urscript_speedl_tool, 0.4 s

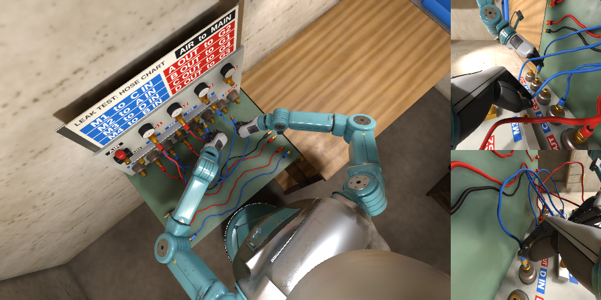R 55 1170 413, -43 72 54, -78 0 -63, 0, tips 13 39 125, 16 56 127, 6 45 62. L -60 1069 334, -43 71 56, -79 0 -61, 0, tips 11 -38 124, 16 -54 126, 7 -45 62. Base. Camera 2104, 0 97 25, 100 0 0

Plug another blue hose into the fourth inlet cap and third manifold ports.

speedl(in_tool([-0.011, 0.021, 0.020, 0.00, 0.00, 0.00]), a=5) # right
rq_move(255) # right
set_thumb([0.000, 0.000, 0.000]) # right
set_index([0.000, 0.000, 0.000]) # right
set_middle([0.000, 0.000, 0.000]) # right
speedl(in_tool([0.003, 0.014, 0.020, -0.21, 0.53, -0.23]), a=5) # left
rq_move(255) # left
set_thumb([0.000, 0.000, 0.000]) # left
set_index([0.000, 0.000, 0.000]) # left
set_middle([0.000, 0.000, 0.000]) # left
set_base([0.000, 0.000, 0.000])
